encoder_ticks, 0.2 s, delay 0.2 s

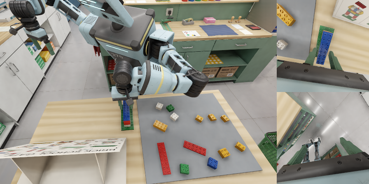R joints 13 133 37 108 131 -87 38, 434 -313 220, 0 0 -100, 0 -100 0, 110. L joints 124 53 -76 112 -83 104 95, 472 253 95, 0 0 -100, 56 -83 0, 41. Torso joints 334. Base. Camera 789 495 625, -60 -33 -73, -49 87 0
2195,3557,2468,3276,3540,1057,2479,110,3464,2646,1185,3328,1109,3234,3132,41,334,0,0,2048

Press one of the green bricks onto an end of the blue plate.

2194,3557,2467,3276,3539,1057,2479,110,3518,2718,1143,3240,1113,3243,2940,41,334,0,0,2048
